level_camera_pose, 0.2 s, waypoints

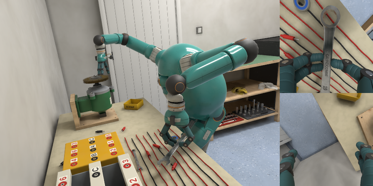R -282 267 1415, 0 100 1, -19 1 -98, 126, tips 0 -75 146, 12 74 147, -12 74 147. L 90 427 671, -5 100 -2, 85 3 -53, 13, tips 0 17 129, 12 -13 131, -12 -13 131. Base. Camera 1282, -3 29 96, 99 12 0
R430567604500600501481501402126t500500500i500500500m500500500 L522607418495600498585503447013t500500500i500500500m500500500 B500500500

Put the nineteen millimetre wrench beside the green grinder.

L518607431493600499575505434000t500493496i500507496m500507496
